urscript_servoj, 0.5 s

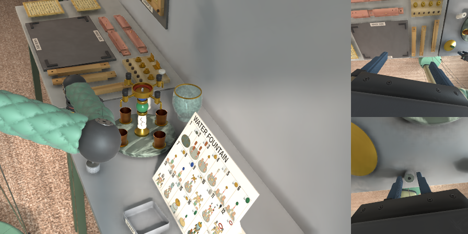R joints 80 21 -109 122 -111 77 -97, 492 78 27, 0 0 -100, 39 -92 0, 38. L joints -31 87 60 114 100 -116 25, 519 636 477, 0 0 -100, 0 -100 0, 110. Torso joints 718. Base. Camera 631 -1426 1185, 12 80 -58, 99 -11 5
servoj([1.3998, 0.3606, -1.8979, 2.1332, -1.9315, 1.3364, -1.6976]) # right
rq_move(168) # right
servoj([-0.5475, 1.5258, 1.0388, 1.9977, 1.7438, -2.0282, 0.4329]) # left
rq_move(0) # left
set_torso([0.718])
set_base([0.000, 0.000, 0.0000])

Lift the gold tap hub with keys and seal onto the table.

servoj([1.5110, 0.3861, -1.7940, 2.1496, -1.7634, 1.3957, -1.6812]) # right
rq_move(75) # right
servoj([-0.5487, 1.5237, 1.0376, 1.9992, 1.7416, -2.0265, 0.4324]) # left
set_torso([0.720])
set_base([0.000, 0.000, 0.0002])
